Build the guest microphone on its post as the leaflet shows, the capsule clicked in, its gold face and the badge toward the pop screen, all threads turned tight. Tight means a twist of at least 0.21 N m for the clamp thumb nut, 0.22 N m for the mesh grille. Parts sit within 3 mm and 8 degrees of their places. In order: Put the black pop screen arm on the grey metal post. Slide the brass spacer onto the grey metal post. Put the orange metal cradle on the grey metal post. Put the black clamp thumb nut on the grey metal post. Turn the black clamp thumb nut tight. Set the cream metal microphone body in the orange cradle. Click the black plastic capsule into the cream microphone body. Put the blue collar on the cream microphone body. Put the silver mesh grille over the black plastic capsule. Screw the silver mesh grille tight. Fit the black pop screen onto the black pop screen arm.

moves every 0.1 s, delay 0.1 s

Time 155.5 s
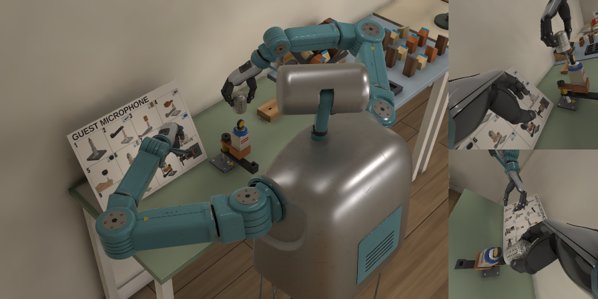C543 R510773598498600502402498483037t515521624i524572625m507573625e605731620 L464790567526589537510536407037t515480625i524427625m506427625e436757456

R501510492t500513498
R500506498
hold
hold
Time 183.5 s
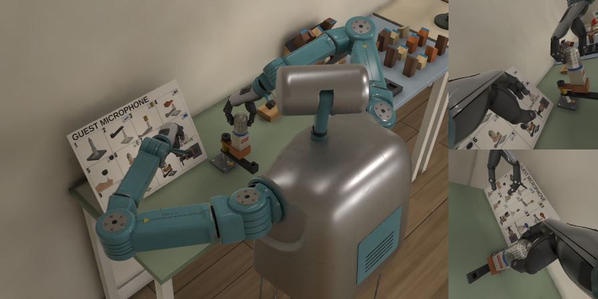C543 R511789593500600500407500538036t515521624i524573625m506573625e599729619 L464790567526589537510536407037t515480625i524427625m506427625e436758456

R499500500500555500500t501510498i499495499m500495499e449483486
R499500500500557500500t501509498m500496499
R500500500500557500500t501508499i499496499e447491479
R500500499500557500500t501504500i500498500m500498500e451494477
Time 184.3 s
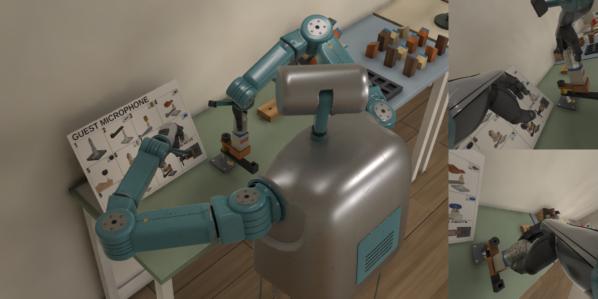C543 R510789593500600501512499599040t514519624i524574625m506574625e564719606 L464790567526589537511536407037t515480625i524427625m506427625e436757456

R501500500500443500500t500497500i500504500m500504500
R500500500500442500500t501496500i500504500e553507521
R499500500499442500500
R500500499499444500500e553515515
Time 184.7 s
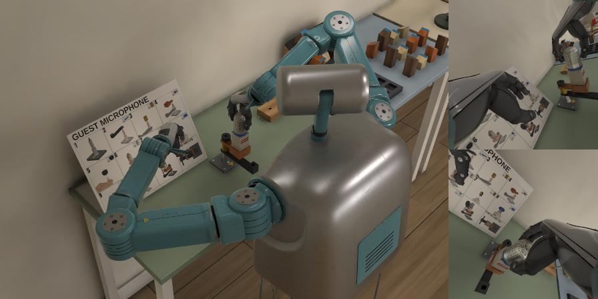C543 R511789593501600501437500577047t514516625i524578625m506578626e581721614 L464790567526589537511536407037t515480625i524427625m506427625e436758456

R501500500499447500500i499501500
R500499500500458501500
R499499501500478502500
hold
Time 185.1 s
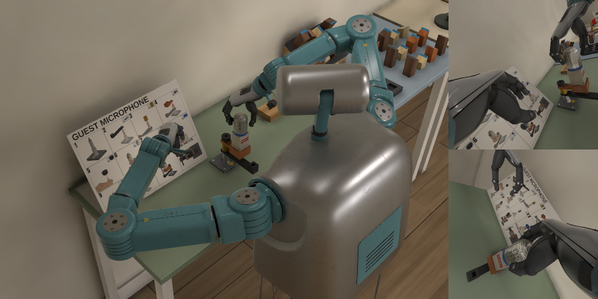C543 R511789593500600501402500521049t515514625i524579625m506578626e599727619 L464790567526589537510536407037t515480625i524427625m506427625e436758456

Rt500501500
R500500500499500500500
hold
hold
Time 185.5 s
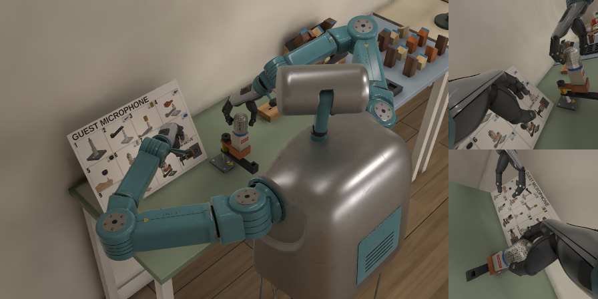C543 R511789593500600500402500519049t515515625i523579625m506578626e601728619 L464790567526589537511536407037t515480625i524427625m506427625e436758456

Rt500502500i500498500m500497500
Rt500508500i500492500m500492500
Rt500512500i500488500m500488500
Rt500504500i500498500m500498500
Rt501511498i500497499m500496498
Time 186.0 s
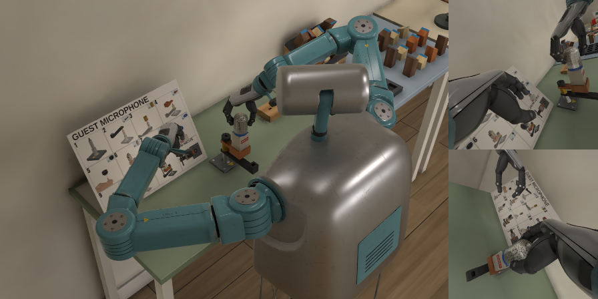C543 R511789593500600500402500519038t515520625i524573626m506573626e601728619 L464790567526589537510536407037t515480625i524427625m506427625e436758456

Rt502522494i499493498m500492496
R500500500500501500500t502527492i499488497m499488495
R499500499500508500500
R499500499500517500500t502526492i498484496m500485495e488492497
R500500500500522500500
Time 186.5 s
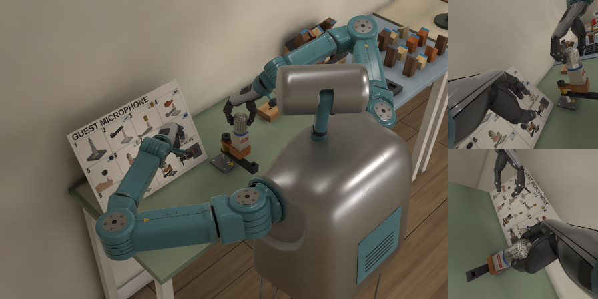C543 R511789593500600500403500524035t514523624i524573625m506573625e600728619 L464790567526589537510536407037t515480625i524427625m506427625e436758456

R500500500500523500500t506527492i498486497
R500500501500523500500
R500500500500523500500
R500500500500518500500t510527492
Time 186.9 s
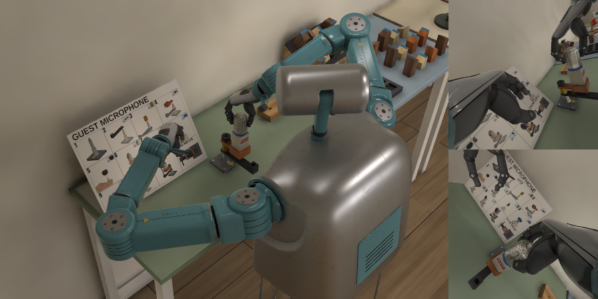C543 R511789593500600500415500553035t510522624i525572625m507573625e593725618 L464790567526589537511536407037t515480625i524427625m506427625e436758456

R500500500500512500500
R500500500500509500500t513528492i497487497
R500500500500498500500
Rt514528492m498486496
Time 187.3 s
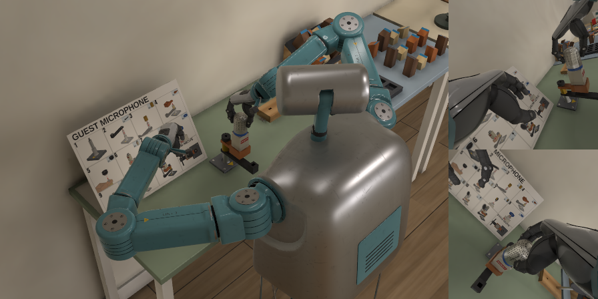C543 R511789593500600500427500569034t509523624i525571625m508572625e588724617 L464790567526589537510536407037t515480625i524427625m506427625e436758456

hold
hold
Rt513528492
Rt510520495i498490498m500491497
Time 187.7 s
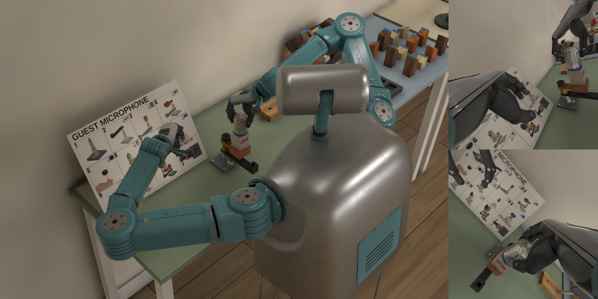C543 R511789593500600500424500565034t511522624i525572625m506571625e590724617 L464790567526589537510536407037t515480625i524427625m506427625e436758456

Rt503506499i499497499m500497499
Rt500499500i500501500m500501500
Rt500499500i500501500m500501500
Rt501498500i500502500m500502500
Rt501498500i500503500m500502500
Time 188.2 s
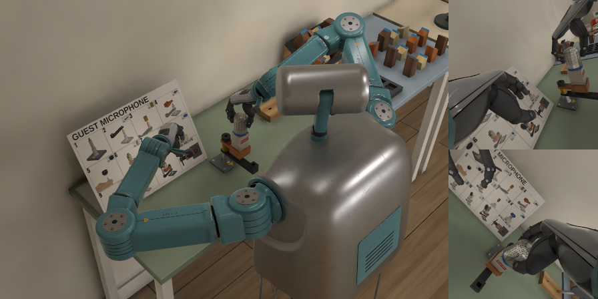C543 R511789593500600500424500565038t510520624i525573625m506573625e590724617 L464790567526589537511536407037t515480625i524427625m506427625e436758456

Rt502493500i500506500m500506500
Rt503493500i499506500m500507500
Rt503495500m500505500
Rt503498500
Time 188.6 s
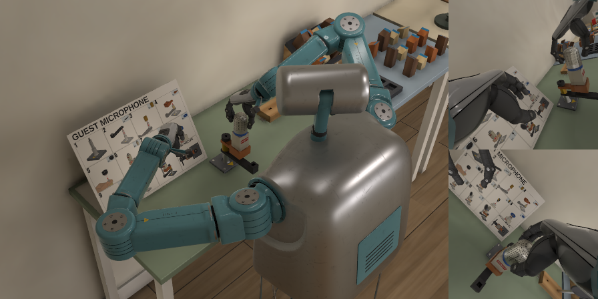C543 R511789593500600500424500566051t512514624i524579625m506579625e590724617 L464790567526589537511536407037t515480625i524427625m506427625e436758456

Rt502500500
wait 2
R500490500
R500479500t500503500i500497500m500497500
R500471500501500501500t500509500i500492500m500492500
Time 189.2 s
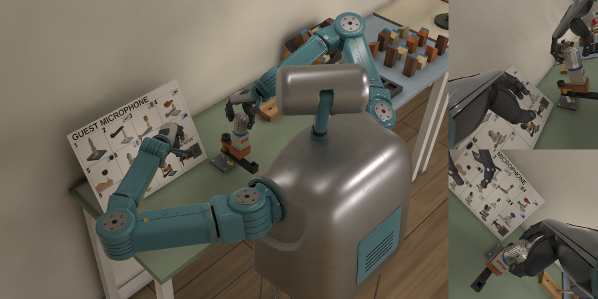C543 R511788593500600500424500565052t515513624i524580625m506580625e590723617 L464790567526589537511536407037t515480625i524427625m506427625e436758456

R502470503502499501500t500501500i500498500m500498500
R506470516506497503500t501508499i500497499m500497499e522489497
R510474531510494505500t500501500i500498500m500498500
R514485543512493506500t500504500i500496500m500495500
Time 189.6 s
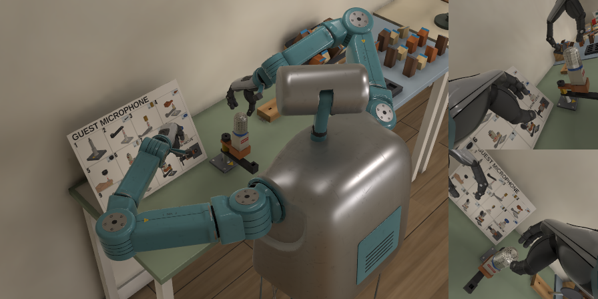C543 R512775596497600504423495564043t515518624i524576625m506576625e595719615 L464790567526589537511536407037t515480625i524427625m506427625e436758456

R517496551513493507500t500502501i500496501
R518505553513493507500t500503500i500496500m500495500
R518509553513493508500t500504500i500496500m500497500e547530499
R517512551512493508500t501509498i499496499m500496499e542528495
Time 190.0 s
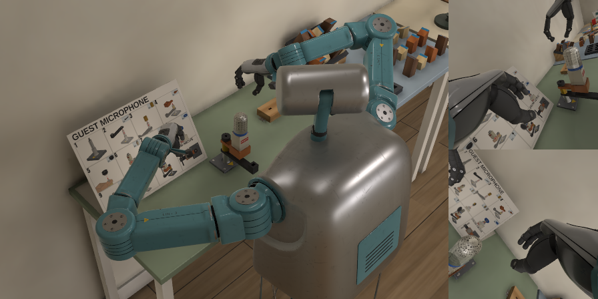C543 R518772617486597521418477553034t515522624i524571625m506571625e615727617 L464790567526589537511536407037t515480625i524427625m506427625e436758456

R516512547511493508500t500501500i500499500m500499500
R513511536509495506500t500505499i500497499m500497499
R509508525506497504500t501511498i500494499m500494499
R504504512503498502500t500501500i500499500m500499500
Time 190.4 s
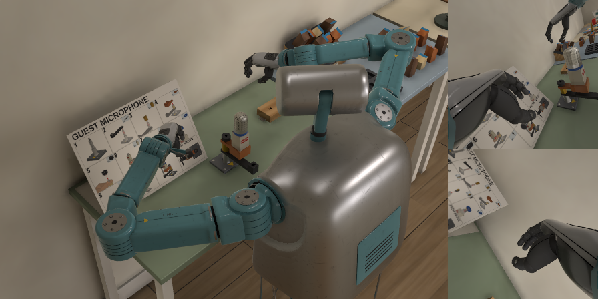C543 R524777636474590534417461540026t516526624i524568625m506568625e630738614 L464790567526589537511536407037t515480625i524427625m506427625e436758456

Rt499495501i500503501m500503501
hold
R500500500
hold
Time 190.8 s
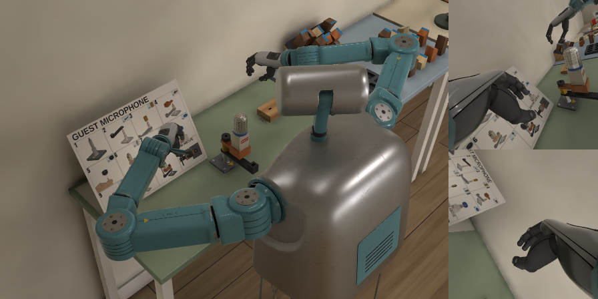C543 R525778640472589536417458537026t515527624i524568625m506568625e632740614 L464790567526589537511536407037t515480625i524427625m506427625e436758456

hold
hold
B496498500
B486491500
B473483499
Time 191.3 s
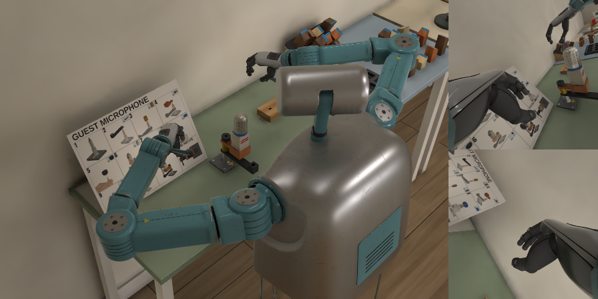C543 R526778639472589536417459538029t515525624i524569625m506569625e633740613 L465791567527589537511535407037t515480625i524427625m506427625e437758456

B463477499
B458474499
B461475499
B469480499
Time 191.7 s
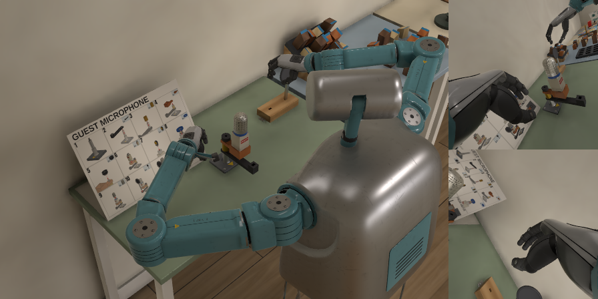C543 R546778634472589536417458538029t515525624i524569625m506569625e650740609 L484790562526589537510536407037t515480625i524427625m506427625e453758452

B482489500
hold
hold
hold
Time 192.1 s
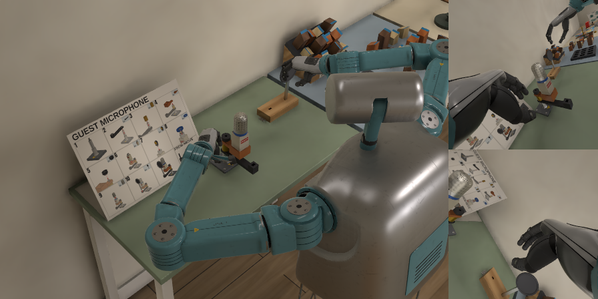C543 R554778632472589536417458538029t515525624i524569625m506569625e661740606 L492790560526589537510536407037t515480625i524427625m506427625e464758449

hold
hold
hold
hold
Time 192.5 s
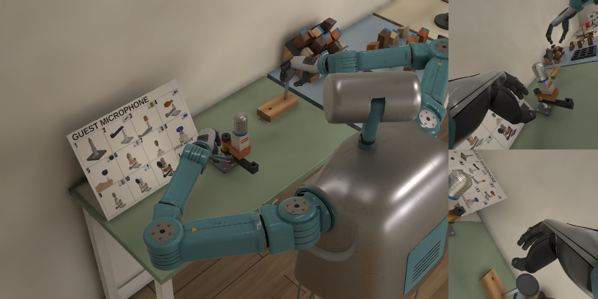C543 R553778632472589536417458538029t515525624i524569625m506569625e660740606 L492790560526589537510536407037t515480625i524427625m506427625e463758449

hold
R501496512498502498500
R502492526495505497500
R503489540492507495500
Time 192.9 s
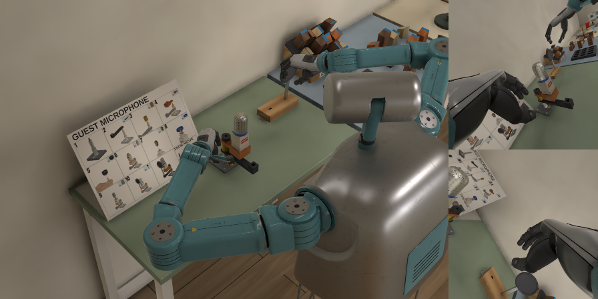C543 R554777636474590535417461541029t515525624i524569625m506569625e660739606 L492790560526589537510536407037t515480625i524427625m506427625e463758449

R504488548490509494500
R504488553490510494500
R504490555490510494500
R504493555489510494500e467485506
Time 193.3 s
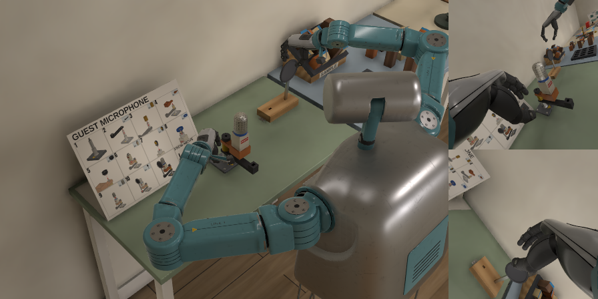C543 R556772656486596524421474556029t515525624i524569625m506569625e653734608 L492790560526589537510536407037t515480625i524427625m506427625e463758449

R505497555489510495500
R505505553490510496500
R504515547490509496500
R502523532492507497500
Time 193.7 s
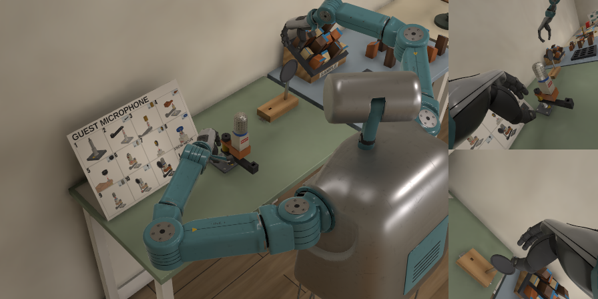C543 R558773678495599509428490569029t515525624i524569625m506569625e637731611 L492790560526589537510536407037t515480625i524427625m506427625e464758449

R501526515495505498500
R501520505
R501512502
hold
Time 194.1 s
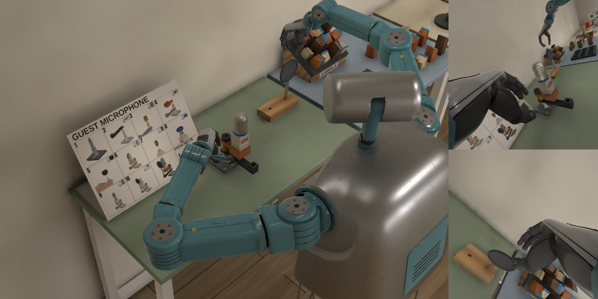C543 R559781684497600502432497573029t515525624i524569625m506569625e627735613 L492790560526589537510536407037t515480625i524427625m506427625e463758449

R500502500
hold
hold
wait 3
R500509500
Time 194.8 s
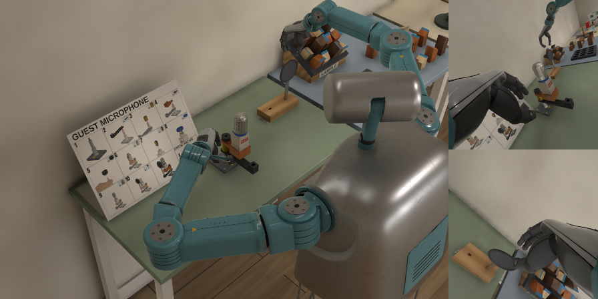C543 R559782684497600503432496574029t515525624i524569625m506569625e627736613 L492790560526589537510536407037t515480625i524427625m506427625e463758449

R499519500
R499525500
R499524500
R500521500e499505501
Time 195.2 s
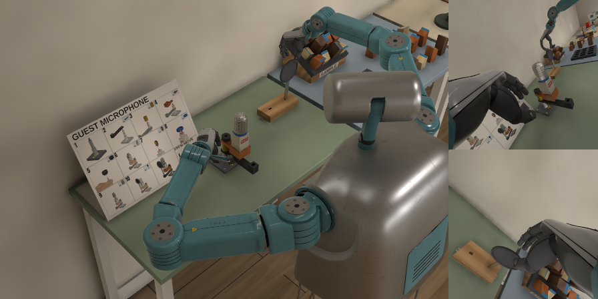C543 R558790684498600503432496574029t515525624i524569625m506569625e627739614 L492790560526589537510536407037t515480625i524427625m506427625e463758449

R500516500
R500509500
hold
hold
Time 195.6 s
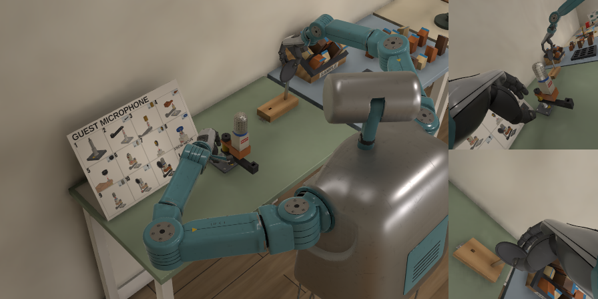C543 R558796684497600503432496574029t515525624i524569625m506569625e627741614 L492790560526589537510536407037t515480625i524427625m506427625e463758449

Rt500503500i500497500m500498500
Rt500505500i500495500m500495500
hold
Rt500504500i500495500m500495500
Rt500504500i500495500m500495500
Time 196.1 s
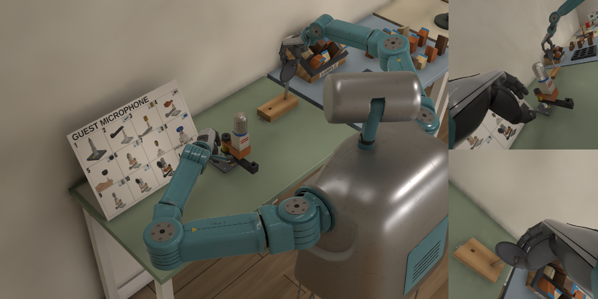C543 R558796684497600503432496574020t515529624i524564625m506564625e627741614 L492790560526589537510536407037t515480625i524427625m506427625e463758449

Ri500495500m500495500
Rt500503500i500495500m500495500
Rt500504500i500495500m500495500
Rt500504500i500495500m500495500
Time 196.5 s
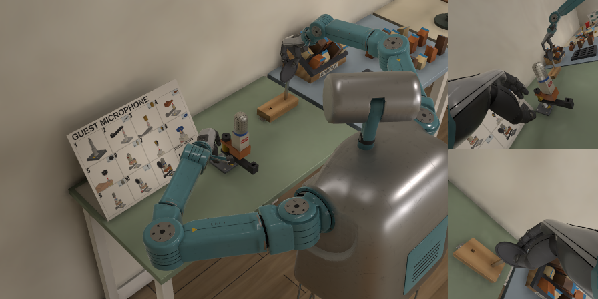C543 R558796684497600503432496574011t515533624i524559626m506559625e627741614 L492790560526589537510536407037t515480625i524427625m506427625e463758449

Rt500504500i500495500m500495500
Rt500499500i500494500m500495500
Rt500503499i500498499m500499499
R500501500t501508497i499498498m500498498
